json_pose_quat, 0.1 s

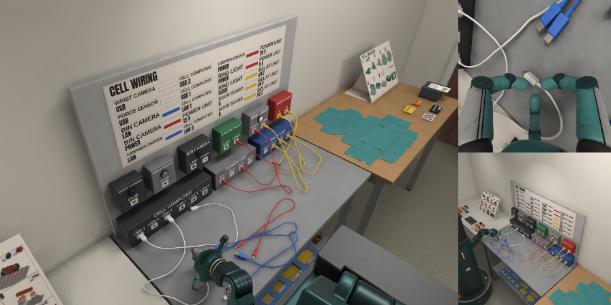R -125 -470 21, -7 -53 -85, 12 84 -53, 24, tips 0 -20 136, 18 10 137, -18 10 136. Base. Camera 258 8 976, -58 -54 -61, -69 73 1
{"arm": {"position": [-0.125, -0.470, 0.021], "rotation": [0.018, -0.069, -0.958, 0.278], "gripper": 0.024, "thumb": [0.000, -0.020, 0.136], "index": [0.018, 0.010, 0.137], "middle": [-0.018, 0.010, 0.136]}, "base": [0.000, 0.000, 0.000]}

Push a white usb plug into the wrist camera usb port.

{"arm": {"position": [-0.126, -0.474, 0.008], "rotation": [0.019, -0.068, -0.958, 0.277], "middle": [-0.017, 0.011, 0.136]}}
